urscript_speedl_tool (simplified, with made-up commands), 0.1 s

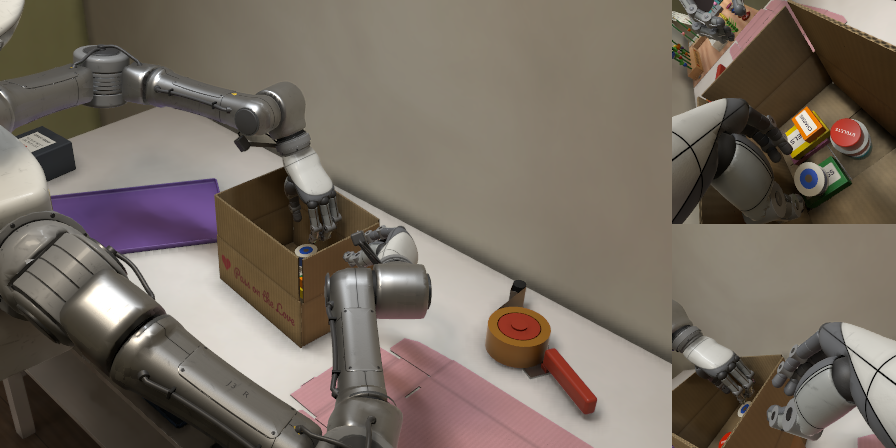R 45 831 1185, -59 51 63, 68 -10 72, 20, tips 16 33 134, 25 69 135, 6 69 135, -12 70 131. L -46 920 1392, -3 98 18, -62 -16 77, 47, tips 13 -20 134, 25 -82 135, 7 -83 136, -11 -78 132. Base. Camera 1046, 1 55 84, 100 -1 0

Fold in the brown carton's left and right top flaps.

right: speedl(in_tool([-0.069, -0.005, 0.068, 0.07, 0.60, 0.23]), a=5)
right: rq_move(214)
right: set_thumb([0.003, 0.017, 0.000])
right: set_index([0.000, 0.000, 0.000])
right: set_middle([0.000, 0.000, 0.000])
right: set_ring([0.000, 0.000, 0.000])
left: speedl(in_tool([0.087, 0.026, -0.112, 0.15, 0.09, -0.18]), a=5)
left: rq_move(128)
left: set_thumb([0.000, 0.000, 0.000])
left: set_index([0.000, 0.000, 0.000])
left: set_middle([0.000, 0.000, 0.000])
left: set_ring([0.000, -0.012, 0.000])
set_base([0.000, 0.000, 0.00])
